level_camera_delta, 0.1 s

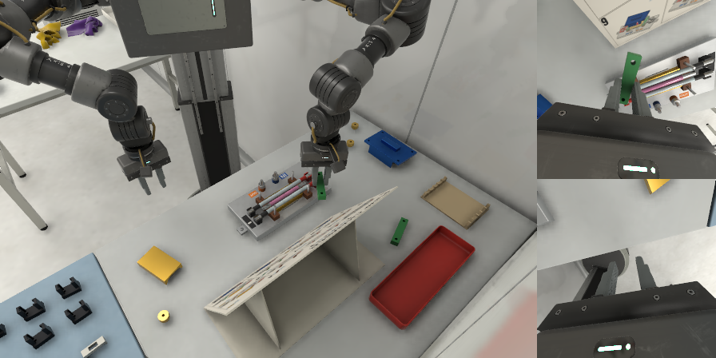R -318 674 608, 0 100 0, -80 0 -60, 32. L 122 679 623, 0 100 0, -100 0 -1, 19. Base. Camera 797, -2 73 68, 100 2 0

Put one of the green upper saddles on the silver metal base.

R500500500 L446500494500473500481 B500500500
